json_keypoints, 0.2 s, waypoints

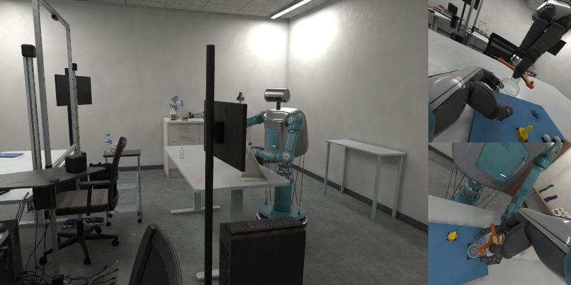R 489 -99 137, -1 1 -100, -72 70 1, 13, tips 15 27 124, 16 65 126, 7 45 63. L 488 -99 60, 13 -93 -34, -99 -14 0, 47, tips 15 -16 124, 24 -78 125, 6 -78 125. Base. Camera 1636 2289 626, -37 -91 -17, -93 37 1
{"right": {"points": [490.4, -100.3, 256.6, 500.9, -110.6, 136.4, 477.5, -87.8, 136.8], "thumb": [15.4, 27.0, 124.2], "index": [15.8, 64.8, 125.6], "middle": [6.5, 44.6, 62.7]}, "left": {"points": [472.4, 12.9, 100.9, 455.1, -103.7, 60.3, 521.9, -94.1, 60.5], "thumb": [15.0, -15.6, 124.3], "index": [23.9, -77.9, 125.3], "middle": [6.1, -78.3, 125.2]}, "base": [0.0, 0.0, 0.000]}

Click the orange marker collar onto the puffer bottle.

{"right": {"points": [492.0, -100.2, 251.5, 496.9, -105.8, 131.3, 483.3, -91.2, 131.8], "thumb": [16.0, 38.9, 120.8], "index": [17.3, 52.7, 121.9], "middle": [6.6, 44.7, 62.6]}, "left": {"points": [472.4, 12.8, 100.8, 455.4, -103.7, 60.3, 521.7, -94.2, 60.4], "thumb": [15.2, -15.3, 124.3], "index": [23.8, -78.0, 125.0], "middle": [6.1, -78.0, 125.4]}, "base": [-0.4, -0.5, 0.000]}
